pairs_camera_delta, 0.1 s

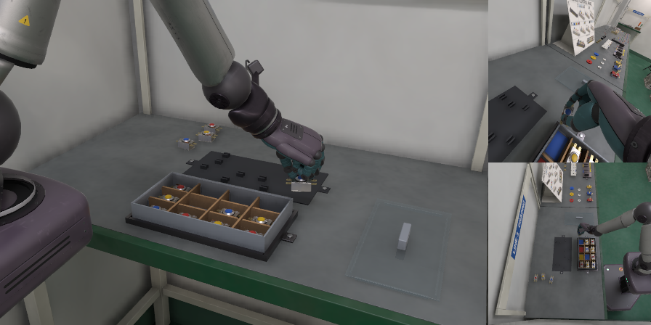R 104 19 891, 8 70 71, 99 5 -17, 8, tips 15 32 125, 16 65 126, 7 44 64, -10 42 57, -22 42 52. Camera 501, 0 -90 -43

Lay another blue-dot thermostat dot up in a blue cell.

position x=-46 y=+7 z=+4 rotation rx=-0.4 ry=+10.2 rz=+4.2 grip=-8 thumb thumb_x=+1 thumb_y=+15 thumb_z=-5 index index_x=+1 index_y=-15 index_z=-5 middle middle_x=+0 middle_y=+1 middle_z=-1 ring ring_x=+0 ring_y=+1 ring_z=-1 little little_x=+0 little_y=+0 little_z=-1
